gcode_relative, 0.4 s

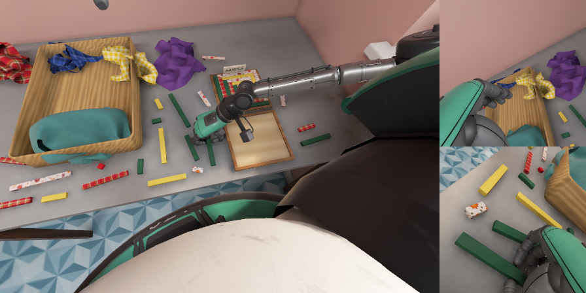R 345 -141 -5, -1 -2 -100, 27 96 -2, 11, tips 18 28 106, 18 64 106, 6 43 74, -10 40 66, -21 39 59. L 430 -24 427, 0 0 -100, -100 0 0, 96, tips 15 12 123, 21 -106 124, 4 -106 125, -13 -107 122, -28 -104 102. Base. Head -27 61. Camera 88 -30 549, 37 -23 -90, -46 -89 3

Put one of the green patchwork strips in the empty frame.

T1 G91 G1 X0.4 Y-0.6 Z2.3 A0.0 B0.0 C0.0 S9.4
T1 M100 (thumb) -0.3 2.2 0.2
T1 M100 (index) 0.3 -1.2 0.4
